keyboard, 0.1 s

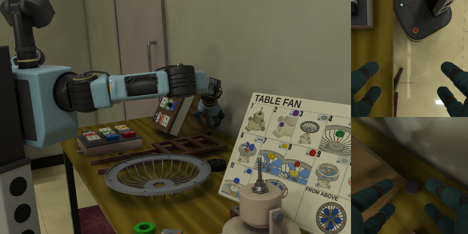R 111 411 1628, 0 74 67, 86 33 -38, 40, tips 19 -28 131, 19 28 131, -19 28 131, -19 -28 131. L -563 331 1667, 11 97 -24, -91 0 -41, 78, tips 19 47 131, 19 -47 131, -19 -47 131, -19 47 131. Base. Camera 481, -1 23 97, 100 6 0

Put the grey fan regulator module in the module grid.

-
